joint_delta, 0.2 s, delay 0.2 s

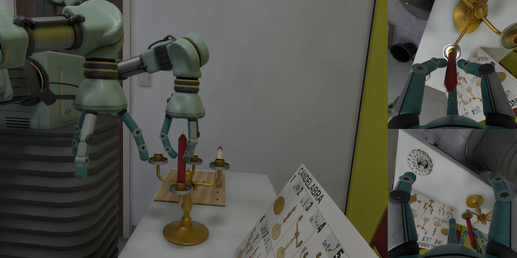R joints 101 72 -79 133 -119 130 107, 329 -329 309, 0 0 -100, 0 100 0, 142, tips 0 -82 147, 71 41 147, -71 41 147. L joints 107 -13 -100 67 -99 101 108, 463 -163 283, -2 0 -100, 47 88 -1, 23, tips 0 19 147, 18 -10 147, -17 -9 146. Torso joints 365. Base. Camera 551 -845 464, -9 98 -17, 99 10 4

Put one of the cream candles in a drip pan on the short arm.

L595499516436544592402514t500508500i506496500m494496500 B500500500
